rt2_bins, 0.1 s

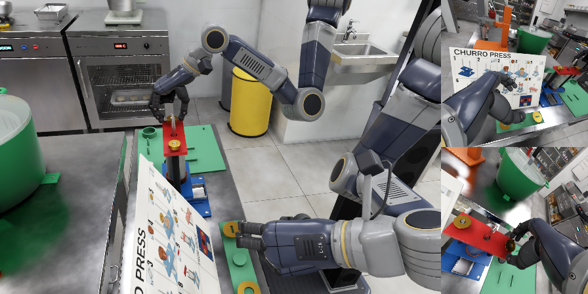R 529 -102 255, 0 0 -100, 100 -8 0, 37, tips 14 21 124, 24 73 126, 7 73 125, -10 40 66, -21 39 59. L 386 286 252, 7 -74 -67, -100 -9 0, 59, tips 15 -9 124, 23 -84 125, 6 -84 125, -10 -41 66, -21 -39 60. Base. Camera 532 580 643, -17 -79 -59, -98 18 4

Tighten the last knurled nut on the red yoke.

0 128 129 128 127 129 146 157 128 128 128 128 128 128 128 128 128 128 128 128 128 128 128 128 128 128 128 128 128 98 128 128 128 128 128 128 128 128 128 128 128 128 128 128 128 128 128 128
